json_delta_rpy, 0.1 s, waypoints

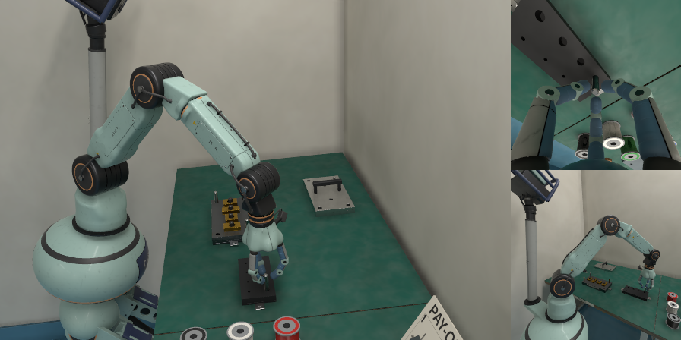R 400 -338 69, 0 1 -100, 39 -92 -1, 20, tips 0 -18 146, 15 9 146, -16 9 146. Base. Camera 369 -1341 817, 2 91 -42, 100 -6 -7

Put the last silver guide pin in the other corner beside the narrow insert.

{"arm": {"position": {"x": -0.1, "y": -0.1, "z": -5.0}, "rotation": {"roll": -0.3, "pitch": 0.2, "yaw": 0.0}, "thumb": {"thumb_x": 0.0, "thumb_y": 0.5, "thumb_z": 0.0}, "index": {"index_x": -0.2, "index_y": 0.0, "index_z": -0.1}, "middle": {"middle_x": 1.3, "middle_y": -1.2, "middle_z": 0.1}}, "base": {"forward": 0.1, "left": -0.1, "turn_left": 0.0}}
